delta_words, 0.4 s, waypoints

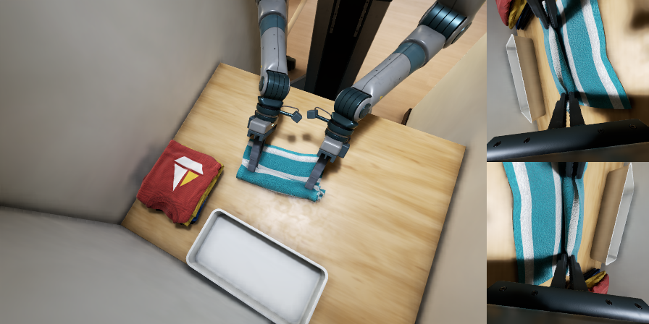R -67 781 254, -30 69 -66, -31 -73 -61, 8. L 108 778 191, -37 70 -61, 32 72 62, 7. Camera 812, -12 94 33, 99 12 0

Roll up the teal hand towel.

R down 3 away 1 tipaway 1 close 3 L right 1 down 3 away 1 tipaway 0 open 1
